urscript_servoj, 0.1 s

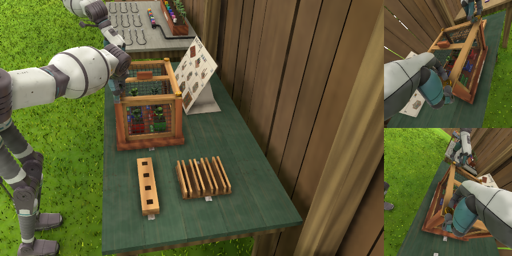R joints 80 62 -86 113 100 -52 -38, 542 -179 250, -2 0 -100, 16 99 0, 9, tips 24 37 133, 26 78 135, 9 55 79. L joints 70 65 -77 125 60 -52 22, 540 174 252, 0 1 -100, -73 68 1, 9, tips 25 -36 133, 26 -77 135, 9 -55 79. Torso joints 564. Base. Camera 576 -1374 939, 18 80 -58, 98 -20 3
servoj([1.3918, 1.0864, -1.5007, 1.9781, 1.7486, -0.8994, -0.6654]) # right
rq_move(236) # right
set_thumb([0.024, 0.037, 0.133]) # right
set_index([0.026, 0.078, 0.135]) # right
set_middle([0.009, 0.055, 0.079]) # right
servoj([1.2153, 1.1273, -1.3390, 2.1882, 1.0459, -0.9131, 0.3815]) # left
rq_move(235) # left
set_thumb([0.025, -0.036, 0.133]) # left
set_index([0.026, -0.077, 0.135]) # left
set_middle([0.009, -0.055, 0.079]) # left
set_torso([0.564])
set_base([0.000, 0.000, 0.0000])

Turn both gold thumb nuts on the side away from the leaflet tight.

servoj([1.4002, 1.1390, -1.5400, 2.0697, 1.4890, -0.7746, -0.2270]) # right
rq_move(255) # right
set_thumb([0.024, 0.042, 0.131]) # right
set_index([0.027, 0.071, 0.133]) # right
set_middle([0.009, 0.054, 0.080]) # right
servoj([1.2664, 1.1199, -1.3776, 2.1026, 1.3538, -0.8472, -0.0856]) # left
rq_move(255) # left
set_thumb([0.025, -0.041, 0.131]) # left
set_index([0.028, -0.070, 0.132]) # left
set_base([0.000, 0.000, 0.0001])
